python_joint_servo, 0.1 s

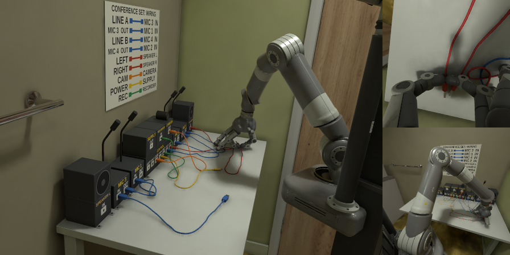R joints -37 33 -54 115 27 47 -113, 583 -74 10, 17 -6 -98, 47 88 2, 0, tips 0 -14 157, 30 119 162, 0 9 159, -30 115 165. Torso joints 563. Camera -430 1059 574, 74 -60 -30, -61 -79 7
arm.servo_j([-0.648, 0.576, -0.937, 2.000, 0.469, 0.818, -1.966])
arm.gripper.move(0.000)
arm.move_thumb(0.000, -0.014, 0.157)
arm.move_index(0.030, 0.119, 0.162)
arm.move_middle(0.000, 0.009, 0.159)
arm.move_ring(-0.030, 0.115, 0.165)
torso.move(0.563)

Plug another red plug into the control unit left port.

arm.servo_j([-0.607, 0.521, -0.909, 2.005, 0.462, 0.829, -2.043])
arm.move_thumb(0.000, -0.012, 0.156)
arm.move_index(0.030, 0.116, 0.164)
arm.move_middle(0.000, 0.005, 0.157)
